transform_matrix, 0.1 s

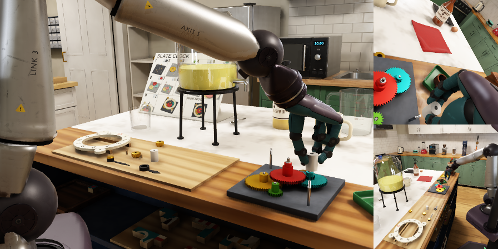R 580 33 119, 5 0 -100, 100 6 5, 14, tips 14 31 124, 24 59 126, 6 61 125, -10 42 56, -22 42 51. Base. Camera 187 -543 359, 24 94 -25, 97 -26 -3
matrix: -0.061 0.997 0.053 0.580 0.998 0.060 0.003 0.033 0.000 0.053 -0.999 0.119; gripper: 0.014; thumb: 0.014 0.031 0.124; index: 0.024 0.059 0.126; middle: 0.006 0.061 0.125; ring: -0.010 0.042 0.056; little: -0.022 0.042 0.051
base: 0.000 0.000 0.000

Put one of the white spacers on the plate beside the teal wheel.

matrix: -0.060 0.997 0.048 0.579 0.998 0.059 0.027 0.033 0.024 0.050 -0.998 0.111; gripper: 0.000; thumb: 0.016 0.044 0.121; index: 0.023 0.052 0.124; middle: 0.006 0.055 0.123; ring: -0.010 0.042 0.057; little: -0.021 0.042 0.051
